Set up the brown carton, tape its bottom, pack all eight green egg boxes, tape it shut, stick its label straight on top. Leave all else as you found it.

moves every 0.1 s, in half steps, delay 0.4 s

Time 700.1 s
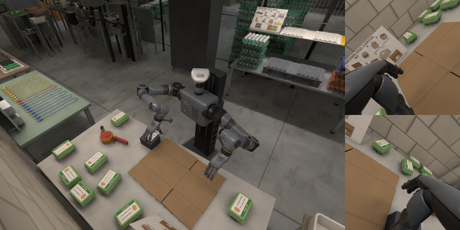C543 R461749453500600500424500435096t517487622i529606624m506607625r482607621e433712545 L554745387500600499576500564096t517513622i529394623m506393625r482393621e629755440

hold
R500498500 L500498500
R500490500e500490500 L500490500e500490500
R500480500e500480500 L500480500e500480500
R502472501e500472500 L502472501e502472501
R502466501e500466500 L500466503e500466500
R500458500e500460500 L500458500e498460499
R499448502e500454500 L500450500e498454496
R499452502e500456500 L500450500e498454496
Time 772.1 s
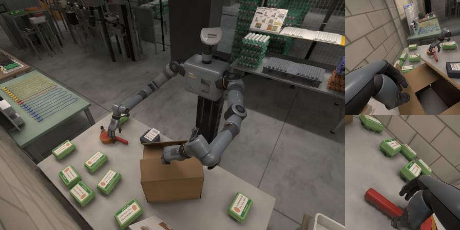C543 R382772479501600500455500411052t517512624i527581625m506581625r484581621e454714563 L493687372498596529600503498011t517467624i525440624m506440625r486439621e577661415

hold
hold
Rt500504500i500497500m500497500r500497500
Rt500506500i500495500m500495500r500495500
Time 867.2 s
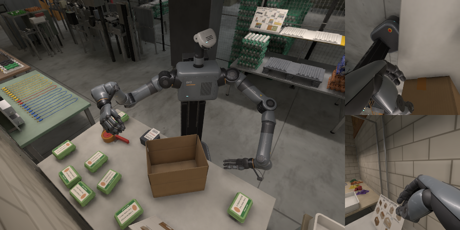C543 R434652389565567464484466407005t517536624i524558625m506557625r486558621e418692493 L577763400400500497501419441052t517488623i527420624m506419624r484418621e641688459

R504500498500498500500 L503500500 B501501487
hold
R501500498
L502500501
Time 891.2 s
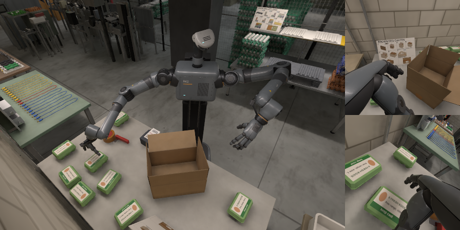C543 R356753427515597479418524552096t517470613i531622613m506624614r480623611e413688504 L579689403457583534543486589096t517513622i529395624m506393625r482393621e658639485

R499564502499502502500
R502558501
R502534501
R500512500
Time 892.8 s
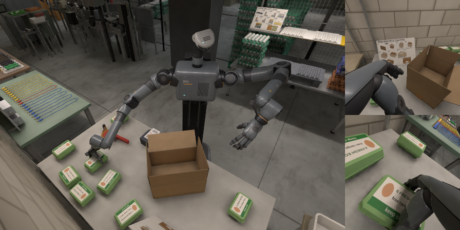C543 R354778428515596478419525553096t517483620i529604624m506605624r482605621e420699495 L579689403457583534543486589096t517513622i529395624m506393625r482393621e658639485

Rt500514503i499482504m500495500r500497501
Rt500523504i498478504m500489500r500494501
Rt500528504i499483502m500488500r500494501
Rt500531504i499480500m500485499
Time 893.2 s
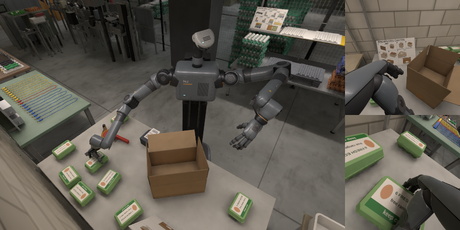C543 R354778428515596478419525553096t517488622i529607622m506598625r483597621e420699495 L579689403457583534543486589096t517513622i529395624m506393625r482393621e658639485

Rt500533505m500485499
hold
hold
hold
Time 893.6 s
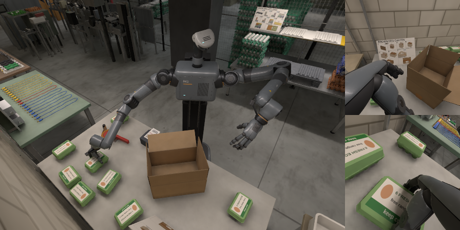C543 R354778428515596478419525554090t517489622i528597625m506596625r483596621e420699495 L579689403457583534543486589096t517513622i529395624m506393625r482393621e658639485

hold
hold
hold
Rt502534505i499482501m500486499
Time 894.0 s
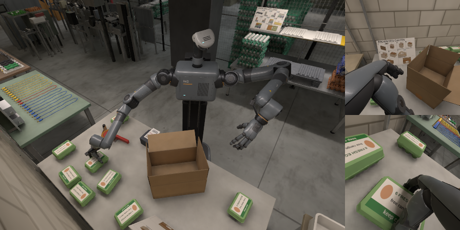C543 R354778428515596478419525554091t516488622i528596624m506595625r483595621e420698495 L579689403457583534543486589096t517513622i529395624m506393625r482393621e658639485

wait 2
R500478500
R500452500500496500500
R497426498500484497500e472462534
R498410499499472492500
R503396500498466489500
R507390498500464490500
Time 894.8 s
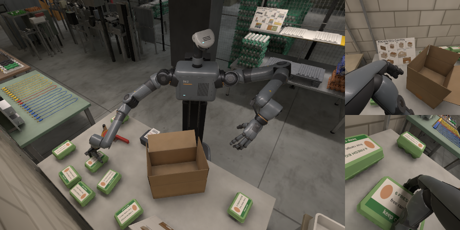C543 R354776428516596478419525553091t517488622i528596624m506595625r483595621e420698496 L579689403457583534543486589096t517513622i529395624m506393625r482393621e658639485

R512388494500464490500
R516388492499466492500
R524388491499466492500
R532390491499466492500e487444518
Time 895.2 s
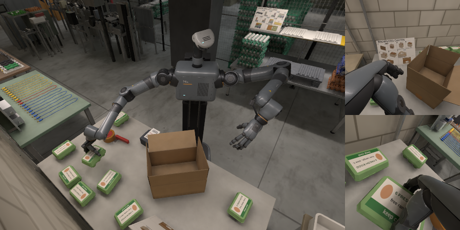C543 R355757428525595482412530536091t517488622i528596624m506596625r483595621e414689504 L579689403457583534543486589096t517513622i529395624m506393625r482393621e658639485

R540394490498466493500
R547396488498468493500
R555402487498468493500
R562406484498468493500t500532504i499481501r500496500
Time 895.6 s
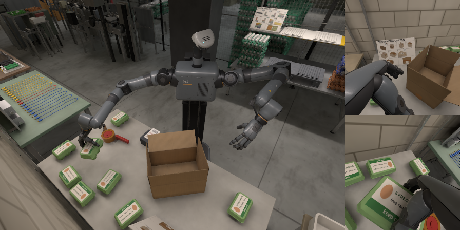C543 R359734426535593490407536512091t517488622i528596624m506596625r483595621e410679510 L579689403457583534543486589096t517513622i529395624m506393625r482393621e658639485

R573414483499468494500
R579420482498468496500
R586430482496468495500i499481501r500495500
R590438483496468495500
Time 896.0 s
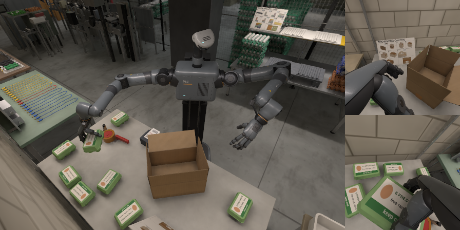C543 R370713424540592498409540489091t517488622i528596624m506596625r483595621e408668513 L579689403457583534543486589096t517513622i529395624m506393625r482393621e658639485

R594446481498470496500e500486493
R600454481497470498500i499481501r500494501e500488490
R604462479497470498500e500492490
R606470480497472498500
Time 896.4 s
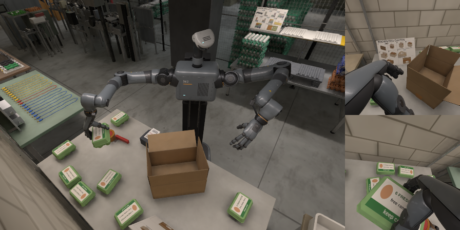C543 R388698421542590506415542467090t517489622i528596624m506596625r483595621e408663514 L579689403457583534543486589096t517513622i529395624m506393625r482393621e658639485

R607478481497472498500
R609486479497472498500i499481501r500495500
R609490479497474498500
R609496479497474498500
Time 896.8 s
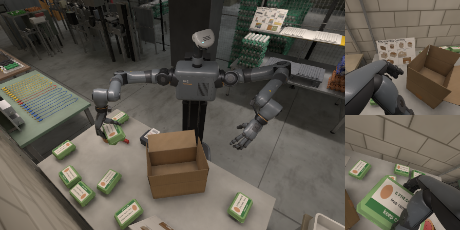C543 R412688417540590515426542447090t517489622i528596624m506596625r483595621e408661511 L579689403457583534543486589096t517513622i529395624m506393625r482393621e658639485

R607502481496474499500
R607506481496476499500
R607510481496476499500
R607516481496474499500i499481501r500494501
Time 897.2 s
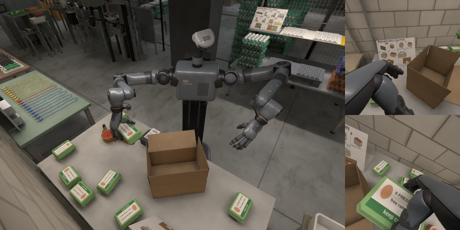C543 R433687414538590521437541434090t517489622i528596624m506596625r483595621e408662506 L579689403457583534543486589096t517513622i529395624m506393625r482393621e658639485

R607520481496474499500i499481501r499494501
R606522483496474499500i500481501r499494501
R605526484494474501500i500481501r499495500
R605530484494474501500i500481501r499495500
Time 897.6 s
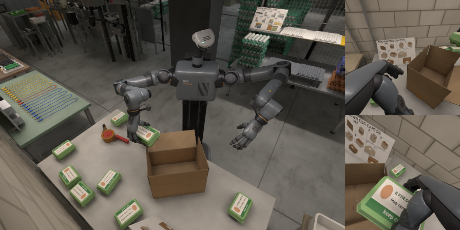C543 R456689410533591525451539422090t517489622i528596624m506596625r483595621e410667494 L579689403457583534543486589096t517513622i529395624m506393625r482393621e658639485

R602534485494472501500t501531504i500481501r499495500
R600536483493470502500i500481501r499494501
R598540484492468501500i500481501r499494501
R592544487492466501500i500481501r499494501
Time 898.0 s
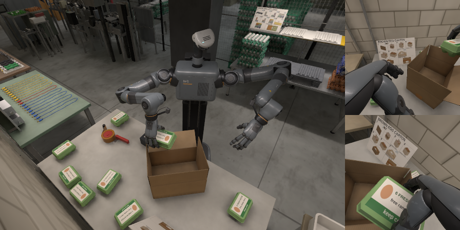C543 R479695406526592528467536413090t517489622i528596624m506596625r483595621e416674481 L579689403457583534543486589096t517513622i529395624m506393625r482393621e658639485

R577544491492466504500i500481501r499495500
R560538493491466506500i500481501r499495500
R536528495492472504500i500481501r499495500
R517518498494478501500i500481501r499494501
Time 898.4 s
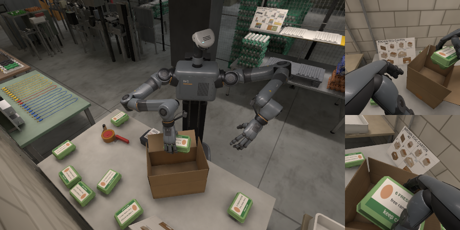C543 R501704403518594529488531406090t517489622i528596624m506595625r483595621e426680469 L579689403457583534543486589096t517513622i529395624m506393625r482393621e658639485

R503508500496488499500i500481501r499494501
Rt501530504i500481501r499494501
Ri500481501r499495500
Ri500481501r499495500
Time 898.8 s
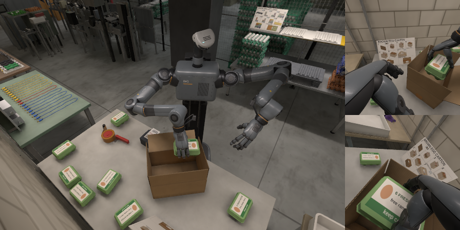C543 R512713402507596526512526404090t517489622i528596624m506596625r483595621e433684463 L579689403457583534543486589096t517513622i529395624m506393625r482393621e658639485

Ri500481501r499495500
Ri500481501r499495501
Ri500481501r499494501
Ri500481501r499495501
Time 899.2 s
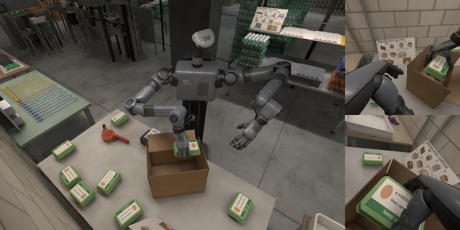C543 R512713402507596525513524404090t517489622i528596624m506595625r483595621e432684463 L579689403457583534543486589096t517513622i529395624m506393625r482393621e658639485

Ri500481501r499495500
Ri500481501r499495500
Ri500481501r499495500
Ri500481501r499495501
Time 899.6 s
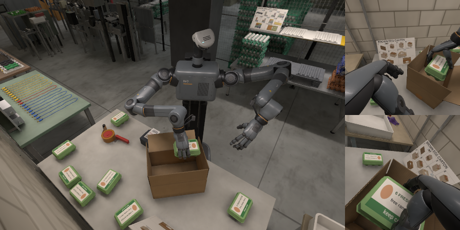C543 R512713402507596525513524404090t517489622i528596624m506595625r483595621e432684464 L579689403457583534543486589096t517513622i529395624m506393625r482393621e658639485

Ri500481501r499495501
Ri500481501r499495501
Ri500481501r499495500
Ri500481501r499496500
Ri500481501r499495500
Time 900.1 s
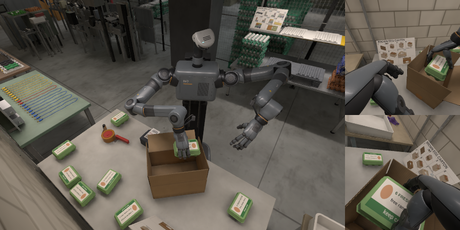C543 R512713402507596525513524404090t517489622i528596624m506595625r483595621e432684464 L579689403457583534543486589096t517513622i529395624m506393625r482393621e658639485

Ri500481501r499495501
Ri500481501r499495501
Ri500481501r499495501
Ri500481501r499496500
Ri500481501r499496500
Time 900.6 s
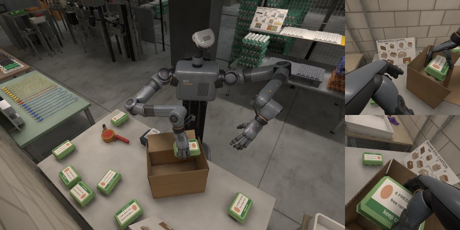C543 R512713402507596525513524404090t517489622i528596624m506595625r483595621e432684464 L579689403457583534543486589096t517513622i529395624m506393625r482393621e658639485

Ri500481501r499496500
Rt501529505i500481501r499495501
Ri500481501r499495501
Ri500481501r499495501
Rt501530505i500481501r498496500
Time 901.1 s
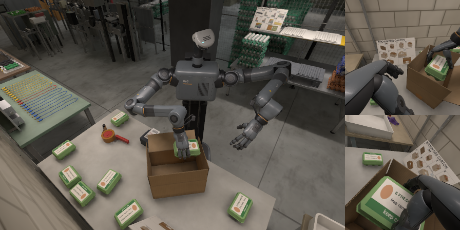C543 R512713402507596525513524404090t517489622i528596624m506595625r483595621e432684464 L579689403457583534543486589096t517513622i529395624m506393625r482393621e658639485

R502498501t501530505i500481501r498496500
R502524504i500481501r498496500
R501556506i500481501r498495500
R502576507i500481501r498495501
R502578507500502500500i500481501r498495501
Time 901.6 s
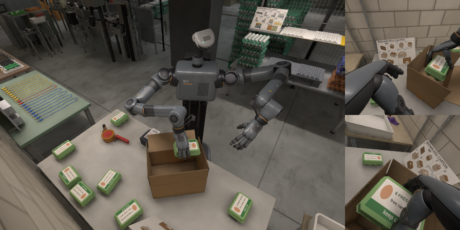C543 R512713402507596525513524404092t517487622i528596624m506595625r483595621e432684464 L579689403457583534543486589096t517513622i529395624m506393625r482393621e658639485

R503578510i500481501m499486500r498495501
R503578510i500481501m499486500r498496500e500526517
R503580512i500481501r498496500e501526516
R502578511i500481501m499486499r498496500e504528518
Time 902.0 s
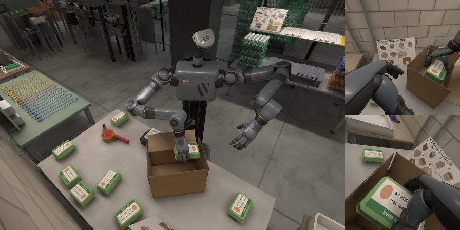C543 R513724402507596526513525404091t517488622i528596624m506595625r483595621e432689466 L579689403457583534543486589096t517513622i529395624m506393625r482393621e658639485

R503578512i500481501m499486499r498495500e507530518
R504578511t502529505i501481501m499486499r498495501e510530517
R502576507i501481501m499486499r498495501e511528516
R500568503i501481501m499486499r498495501e512524511
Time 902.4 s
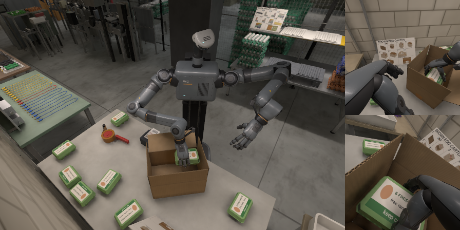C543 R513742404507596526512525404091t517488622i528596624m506595625r483595621e433695470 L579689403457583534543486589096t517513622i529395624m506393625r482393621e658639485

R500566503i501482501m499486499r498496500e513524510
R499564502t500529505i501482501m499486499r498497500e514522508
R500554500i501482501r498496500
R500542500i501482501r498496500
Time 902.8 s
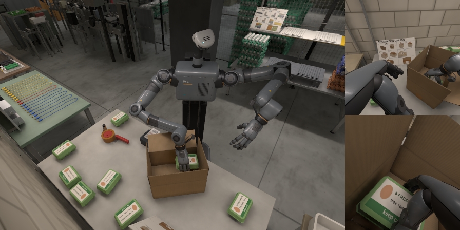C543 R514759406507596526512525404091t517488622i528596624m506595625r483595621e435701473 L579689403457583534543486589096t517513622i529395624m506393625r482393621e658639485

R500524503i501482501r498496500
R499508502t500525505i500484501m499488500r498496500
R499506502t500511503i501494501m500495500r499499500
Rt501500500i500501500m500501500r500501500
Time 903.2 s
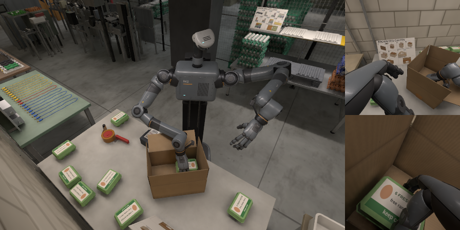C543 R514773406507596526512525404091t517488622i528596624m506595625r483595621e438706475 L579689403457583534543486589096t517513622i529395624m506393625r482393621e658639485

Rt501500500i500502500m500502500r500502500
Rt500500499i500502500m500502500r500502500
Rt500499499i500502500m500502500r500503500
Rt500496497i500504500m500505500r500505500
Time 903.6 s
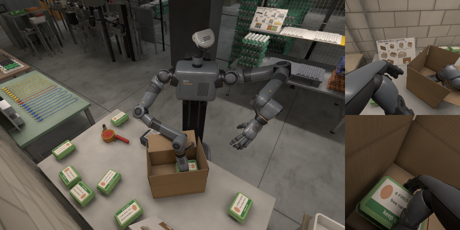C543 R514776406507596526512525404093t517486621i528596624m506595625r483595621e439707475 L579689403457583534543486589096t517513622i529395624m506393625r482393621e658639485

Rt500493496i501512497m500513498r499513498
Rt500496498i501510497
Rt500499500i501506498
Rt500502501
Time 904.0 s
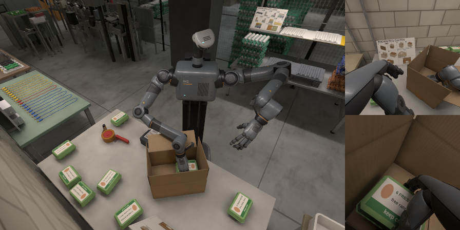C543 R514777407507596526512525404096t517485620i528599624m506598625r483598621e438708476 L579689403457583534543486589096t517513622i529395624m506393625r482393621e658639485

R501486496509500502500t500504502
R506470489523498503500
R509460484529498502500
R510460487529498502500
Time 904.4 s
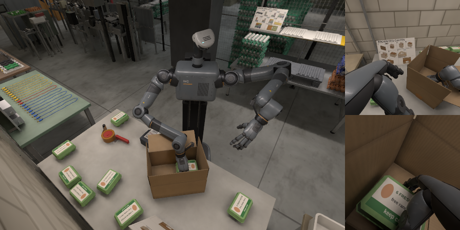C543 R514777407507596526512525404096t517480618i529610622m506610623r482610619e438708476 L579689403457583534543486589096t517513622i529395624m506393625r482393621e658639485

R506472492519498502500
Ri500497502m500498501r500500501
R500500507502500501500t500506503i499491503m500493502r501494502
R499502514t500510504i499486503m500488502r501488502
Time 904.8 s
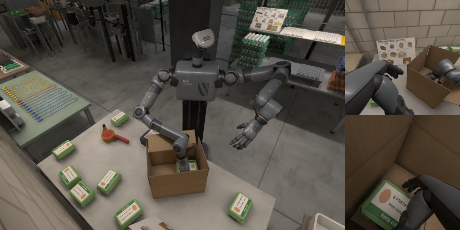C543 R515771405506591541512540409096t517484620i529610622m506611623r482610619e441704469 L579689403457583534543486589096t517513622i529395624m506393625r482393621e658639485

R497504518t500510503i499491501m500489501r501488501
R497504518t500509501i500497499m500495500r501494500
R500504520t500501500i500502500m500501500r500495500
R500506520i500498501m500499500
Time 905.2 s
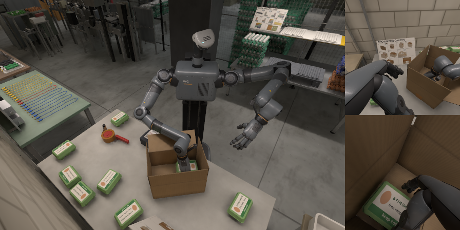C543 R516768406504589546513545412096t517486621i529603625m506606624r482607620e443702466 L579689403457583534543486589096t517513622i529395624m506393625r482393621e658639485

R498504516r500499500
R500502507t500505501i499491500m500493500r500499500
R500482493t500505502r500499500
R503454480m500495500
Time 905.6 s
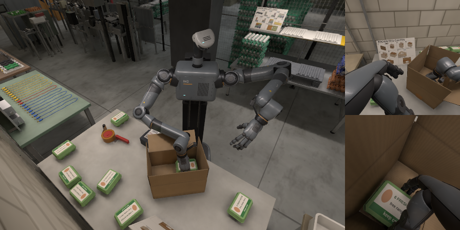C543 R515769409504589546512545412089t517495623i528600625m506600624r483597621e441703468 L579689403457583534543486589096t517513622i529395624m506393625r482393621e658639485

R502438471t500499500i500503500m500501500r500501500e499472474
R502436471t500498499i501507500m500505500r500503500e499470474
R495428476497500500500t500492498i501511500m500511500r499509500e493470482
R486418482492500501500t500488496i501513497m500514499r499511499
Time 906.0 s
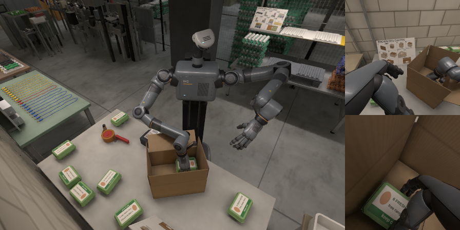C543 R515766409504589546512545412079t517497625i528592625m506594624r483595621e441703469 L579689403457583534543486589096t517513622i529395624m506393625r482393621e658639485

R478416486489500502500t500484493i502515494m500516495r498516495
R477414487488500503500t500483493i501511494m500515493r498516492
R478414486488500503500i501511494m500511494
R479414484490500503500t500494497
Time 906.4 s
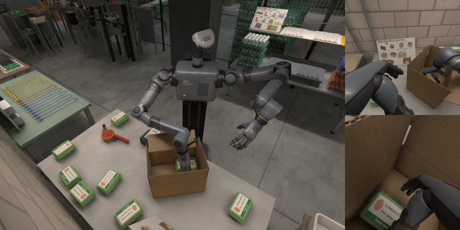C543 R514749403504590543512543410096t517490623i529603624m506604625r482604621e439695464 L579689403457583534543486589096t517513622i529395624m506393625r482393621e658639485

R479414484490500503500i500504497r500502499
R481418486490500503500
R486444492494498501500
R492478497497498500500
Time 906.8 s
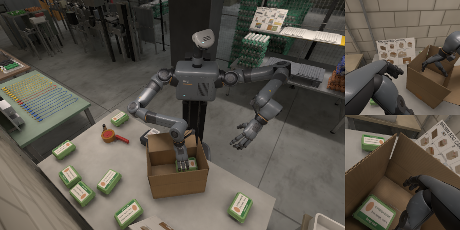C543 R510733400503593535512535407096t517475616i530616618m506619618r481619613e435690464 L579689403457583534543486589096t517513622i529395624m506393625r482393621e658639485

hold
hold
hold
hold
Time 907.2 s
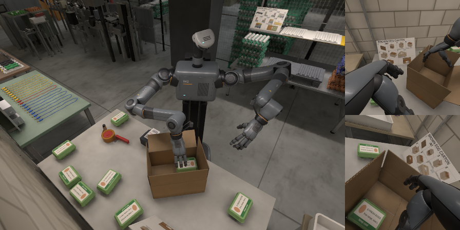C543 R506719397502595530512530405096t517475616i530618616m506620617r481620613e433684463 L579689403457583534543486589096t517513622i529395624m506393625r482393621e658639485

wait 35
R482504504505494496500t500495498i500504498m500504497r500503497
R458506509509488494500t500496498e475492523
R436492519514480491500t500497498i500503498e459480537
R423470532515476486500t500497498
R422452544514476485500r500501500
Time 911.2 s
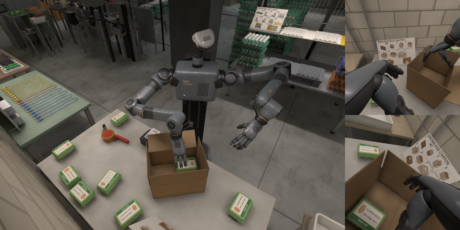C543 R506719397501595530512529405096t517475616i530618616m506620617r481620613e433684463 L579689403457583534543486589096t517513622i529395624m506393625r482393621e658639485

R426442552510478487500t500499499
R428442556508480489500
R428450561507482488500
R426458564506484489500
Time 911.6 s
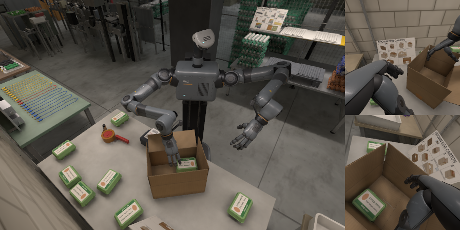C543 R494717401503592539527537411096t517471614i531622613m506624614r480623610e425680470 L579689403457583534543486589096t517513622i529395624m506393625r482393621e658639485

R424464568503486490500
R423474572502488491500
R424484573502490491500
R433492565500492493500
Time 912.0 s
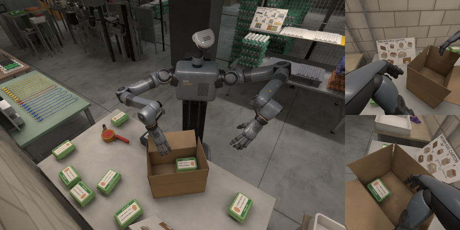C543 R476704415506589545545538419096t517470613i531622613m506624614r480624610e413671489 L579689403457583534543486589096t517513622i529395624m506393625r482393621e658639485

R443498555501492496500
R455504546500494497500
R459506541500494497500
R454510548500494497500
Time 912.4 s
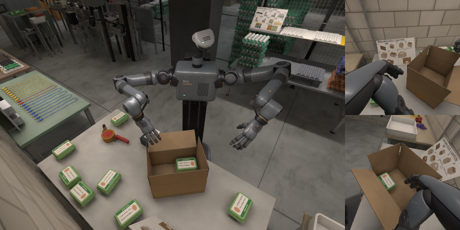C543 R461699428508589545553535423096t517470613i531622613m506624614r480624610e408663505 L579689403457583534543486589096t517513622i529395624m506393625r482393621e658639485

R442514557500494497500e502568560
R432520566498494496500e511572568
R426526572498494496500
R424532573498494499500
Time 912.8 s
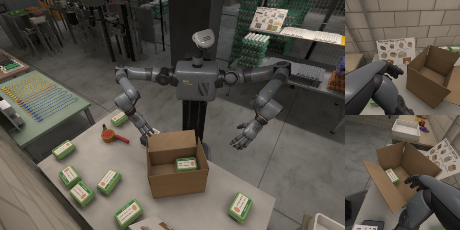C543 R451699438509589545558532425096t517470613i531622613m506624614r480624610e408656520 L579689403457583534543486589096t517513622i529395624m506393625r482393621e658639485

R428534571498494499500
R431538571496494499500
R430542570496494499500
R430546570497494500500e528518549
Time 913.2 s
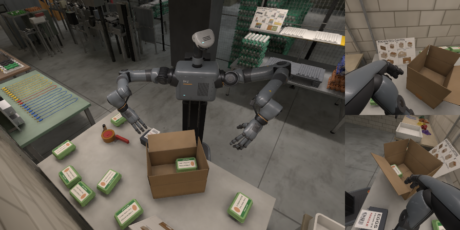C543 R437704451511590542562527427096t517470613i531622613m506624614r480624610e410671534 L579689403457583534543486589096t517513622i529395624m506393625r482393621e658639485

R431548571497494500500e523490550
R432550569496494502500e522488547
R434548568495494504500e523506535
R435550566495494504500e523510530
